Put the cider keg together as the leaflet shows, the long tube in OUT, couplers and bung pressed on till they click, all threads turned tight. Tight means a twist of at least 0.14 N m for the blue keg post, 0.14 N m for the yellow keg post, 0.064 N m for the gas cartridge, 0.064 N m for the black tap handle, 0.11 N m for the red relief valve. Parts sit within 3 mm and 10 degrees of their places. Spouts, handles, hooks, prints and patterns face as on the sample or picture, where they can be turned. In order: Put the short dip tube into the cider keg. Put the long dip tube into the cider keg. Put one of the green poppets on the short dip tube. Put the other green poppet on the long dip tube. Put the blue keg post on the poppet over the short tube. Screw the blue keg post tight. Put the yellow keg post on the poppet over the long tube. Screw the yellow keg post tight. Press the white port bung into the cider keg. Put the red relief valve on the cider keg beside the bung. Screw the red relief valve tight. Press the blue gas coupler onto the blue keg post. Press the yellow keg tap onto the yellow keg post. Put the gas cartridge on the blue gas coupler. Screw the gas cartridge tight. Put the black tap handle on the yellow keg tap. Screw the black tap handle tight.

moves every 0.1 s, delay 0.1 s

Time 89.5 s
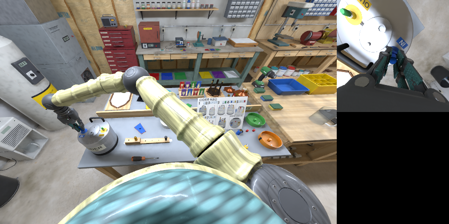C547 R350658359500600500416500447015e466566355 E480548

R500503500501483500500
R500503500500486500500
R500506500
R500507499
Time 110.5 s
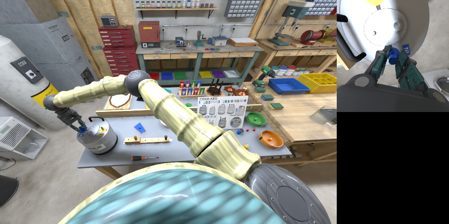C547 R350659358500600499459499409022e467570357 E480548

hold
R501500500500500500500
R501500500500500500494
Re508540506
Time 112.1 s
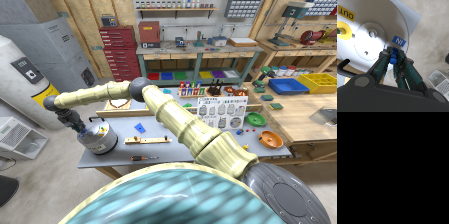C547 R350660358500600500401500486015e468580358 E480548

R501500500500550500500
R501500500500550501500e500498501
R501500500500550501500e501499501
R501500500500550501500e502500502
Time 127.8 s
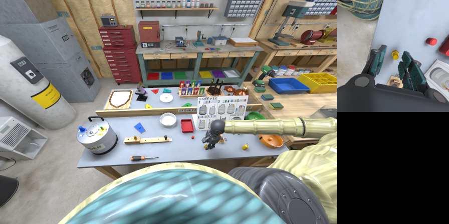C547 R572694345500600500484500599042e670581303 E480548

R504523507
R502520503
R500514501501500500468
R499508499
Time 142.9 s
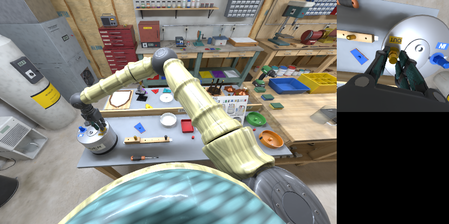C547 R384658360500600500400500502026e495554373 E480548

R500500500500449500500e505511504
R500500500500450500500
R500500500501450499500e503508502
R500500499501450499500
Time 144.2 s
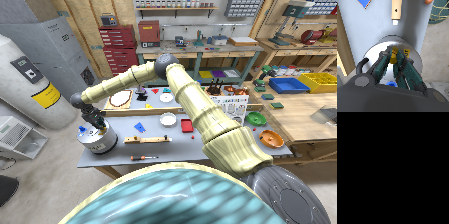C548 R384658360500600500480500402015e498561374 E480548

R500500499500523500500
R500500499500545500500
R500500499500551500500
R500500499500552500500e498489497
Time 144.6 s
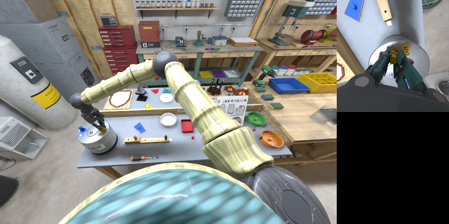C547 R384658360500600500441500420015e496558374 E480548

R500500499500552500500
R500500499500551501500e498489497
R500500499500552501500
R500500499500552501500e497488496
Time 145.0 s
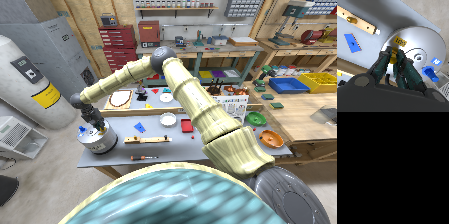C547 R384658360500600500401500486015e494553372 E480548

R500500499500551501500
R500500499500551501500e497489496
R500500499500552501500
R500500499500552501500e496486494
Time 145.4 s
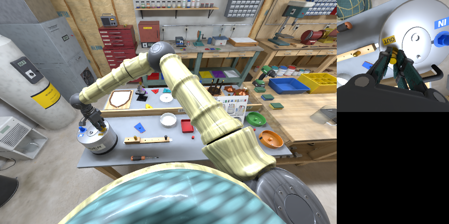C548 R384658360501600500420500561015e492548370 E480548

R500500499500552501500
R500500499500551501500e495485493
R500500499500551501500
R500500499500552501500e493484491
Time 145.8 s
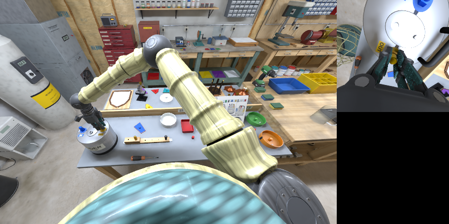C548 R384658360501600500487500599015e489542366 E480548

R500500499500553501500
R500500499500553501500e491483489
R500500499500553501500
R500500499500554501500e489481485
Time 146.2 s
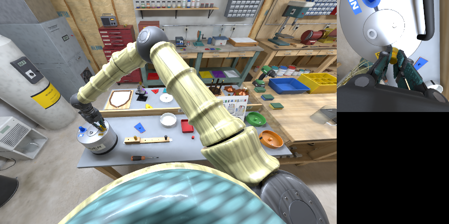C547 R384658361500600500563500578015e485535362 E480548

R500500499500555501500
R500500499500554501500e487481482
R500500499500554500500e486483482
R500500499500554500500
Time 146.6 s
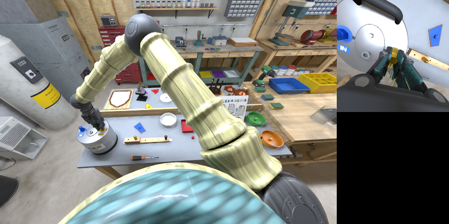C547 R384658361500600500600500506015e479526355 E480548

R500500499500555501500e483482477
R500500499500555501500
R500500499500548500511e484486478
R500500499500530500500e492494490
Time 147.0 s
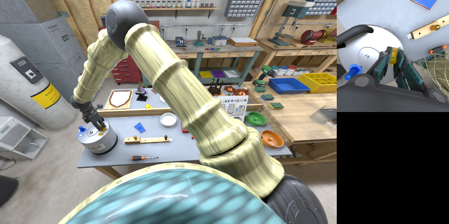C547 R384658361500600500572500431015e472519345 E480548

R500500499501506501500e505503506
R501500501501476500500e515512520
R501499501500454500500
R500499501500446500500e518517524
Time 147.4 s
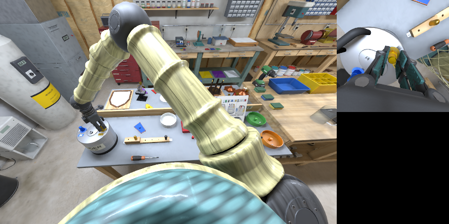C548 R384658360500600500584500446026e475521349 E480548

R499500499500446500500
R499500499500446499500e516520521
R500500500501446499500
R501501501500446500500e514519517
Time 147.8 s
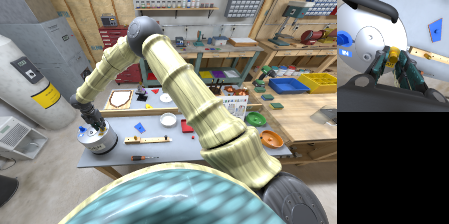C547 R384658360500600500599500516026e481528356 E480548

R501500500500447500500
R500500500500450500500
R500500499500454500500
R500500499501453500500
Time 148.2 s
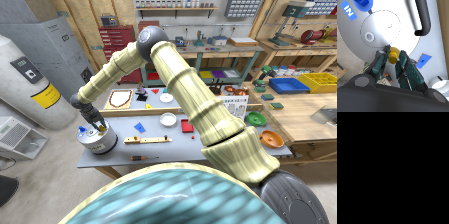C547 R384658360500600500551500586026e486536363 E480548

R500500500501450500500e508515510
R500500500500449499500
R500500500500449499500e507517509
R499500500500448500500e508517509
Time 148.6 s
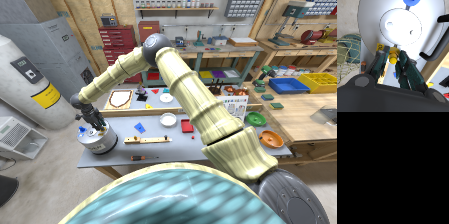C548 R384658360500600500487500599026e489541366 E480548

R500500500501448500500e508515508
R501500500501448500500
R500500499500448500500e506513506
R500500500500448499500e506514506
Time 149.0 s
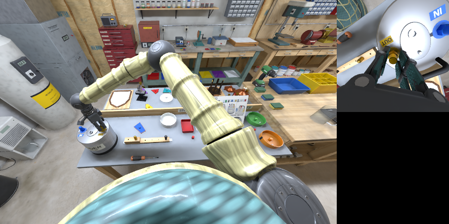C547 R384658360500600500420500560026e492547369 E480548

R500500500501449500500e504513505
R500501499500449500500
R500500499500448500500e503512504
R500499500501448500500e503512504
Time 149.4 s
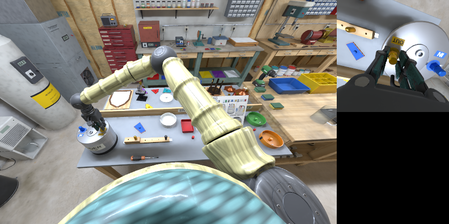C548 R384658360500600500401500485026e494552372 E480548

R500500500501448500500
R500500500500449499500e503511503
R500500500500449499500
R500501500500451500484e504509503
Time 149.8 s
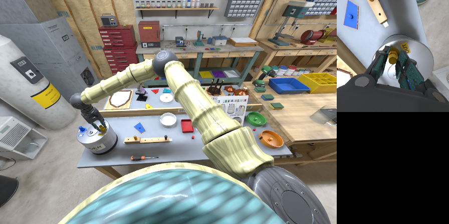C547 R384658360500600500450500414026e496558374 E480548

R500500500500467500500
R500500499500485500500
hold
R500499499500499500500
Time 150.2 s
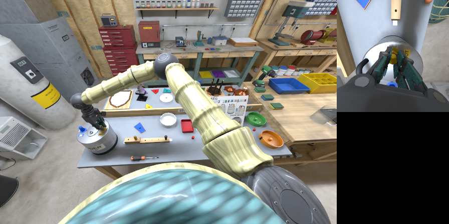C547 R384658360500600500479500402015e497560374 E480548

R500499499500500500494
hold
R500499499500504500500
R500499499500522500500e497489497
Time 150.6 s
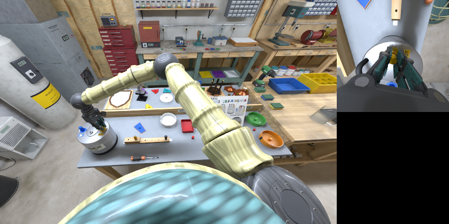C548 R384658360500600500479500402015e497559374 E480548

R500499499500541500500
R500499499500550500500e496487496
R500499499500552500500
R500499499500552500500e496489496
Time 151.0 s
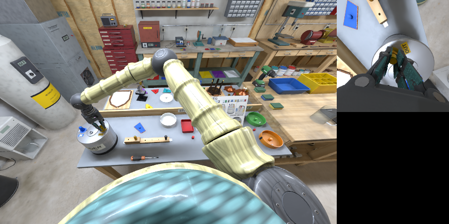C547 R384658360500600500426500433015e495555372 E480548

R500499499500552501500
R500499499500551501500e496489496
R500499499500551501500
R500499499500552501500e495488495
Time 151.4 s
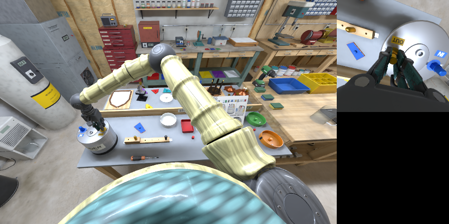C548 R384658360500600500400500506015e493550370 E480548

R500499499500552501500
R500500499500552501500
R500500499500551501500e494484492
R500499499500551501500e495487493
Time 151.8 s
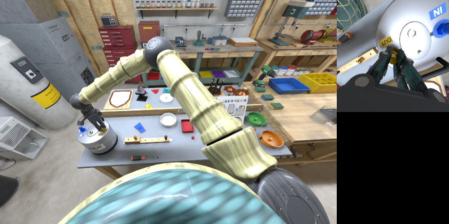C547 R384658360501600500434500575015e490543367 E480548

R500499499500552501500
R500499499500552501500e492483490
R500499499500553501500
R500499499500554501500e490481487
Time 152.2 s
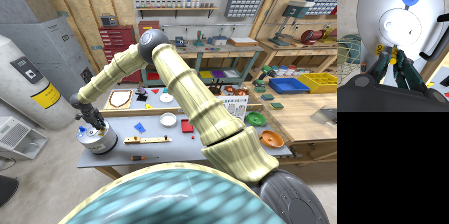C547 R384658360501600500508500600015e486537363 E480548

R500500499500554501500
R500500499500554501500e488481484
R500500499500554501500
R500500499500554501500e486481481
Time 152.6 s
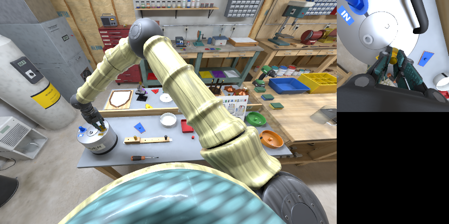C547 R384658361500600500579500562015e481529357 E480548

R500500499500554500500
R500500499500555500500e483482477
R500500499500555501500
R500500499500553501500e483485476
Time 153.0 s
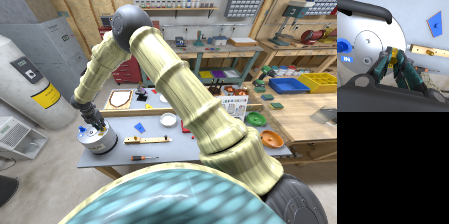C547 R384658361500600500598500482015e474521348 E480548

R500500499500549500500
R500500499500544500511e489492484
R500500499500530500500e496496494
R500499499500513501500e503501504
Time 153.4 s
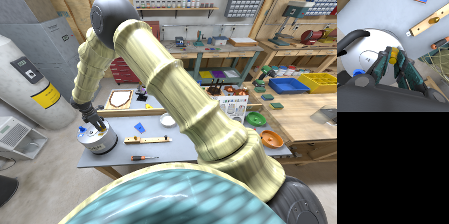C547 R384658360500600500564500423026e467516339 E480548

R500500500500486500500e513508517
R501500501501461500500e518514526
R500499501501449500500
R500500500500446500500e518517525
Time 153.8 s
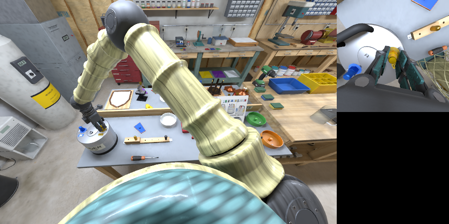C548 R384658360500600501585501447026e472519344 E480548

R500500499500446499500
R500500500500446499500e518519522
R500500500500446500500
R500500501500446500500e515520519
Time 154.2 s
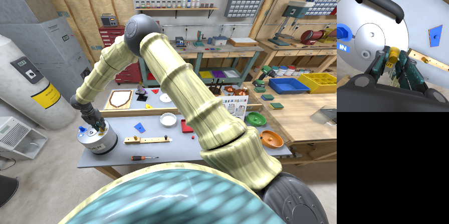C548 R384658360500600500593500537026e481528357 E480548

R500500500501449500500
R500500499501453500500
R500500499500452499500
R500500500500450499500
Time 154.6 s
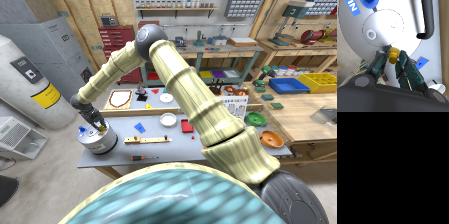C547 R384658360500600501550500587026e485533361 E480548

R500500500500448500500e509516511
R500500500500447500500
R500500500501447500500e509517510
R500500499501449500500
